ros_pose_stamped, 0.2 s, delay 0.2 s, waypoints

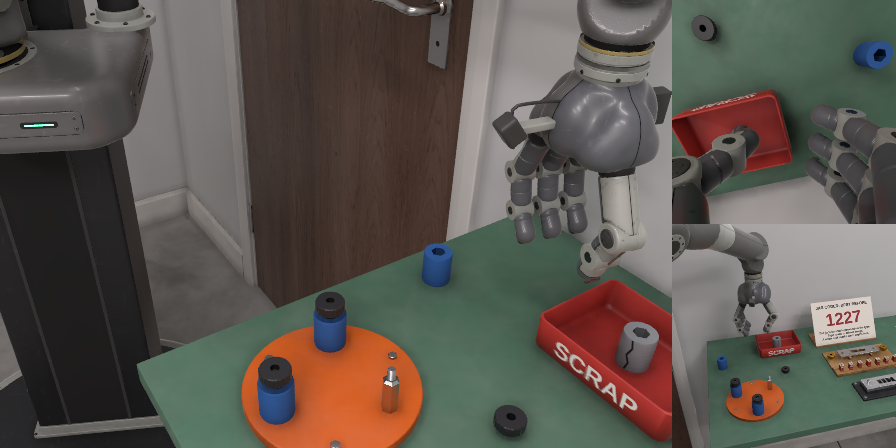R 355 628 923, -3 2 -100, -99 -15 2, 48, tips 0 -36 175, 30 34 178, 0 34 178, -30 34 178. Base. Camera 881 323 1315, -82 11 -56, 13 99 1
pose: {position: {x: 0.3550, y: 0.6277, z: 0.9227}, orientation: {x: -0.757, y: 0.653, z: 0.017, w: 0.000}}
gripper: {position: 0.0475}
thumb: {thumb_x: 0.0000, thumb_y: -0.0364, thumb_z: 0.1754}
index: {index_x: 0.0303, index_y: 0.0337, index_z: 0.1777}
middle: {middle_x: 0.0000, middle_y: 0.0344, middle_z: 0.1783}
ring: {ring_x: -0.0303, ring_y: 0.0343, ring_z: 0.1781}
base: {forward: 0.0000, left: 0.0000, turn_left: 0.000}

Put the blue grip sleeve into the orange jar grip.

pose: {position: {x: 0.2850, y: 0.5595, z: 0.9229}, orientation: {x: -0.688, y: 0.726, z: 0.021, w: -0.016}}
gripper: {position: 0.0481}
thumb: {thumb_x: 0.0000, thumb_y: -0.0372, thumb_z: 0.1753}
index: {index_x: 0.0303, index_y: 0.0341, index_z: 0.1778}
middle: {middle_x: 0.0000, middle_y: 0.0343, middle_z: 0.1784}
ring: {ring_x: -0.0303, ring_y: 0.0339, ring_z: 0.1782}
base: {forward: 0.0001, left: 0.0000, turn_left: -0.001}
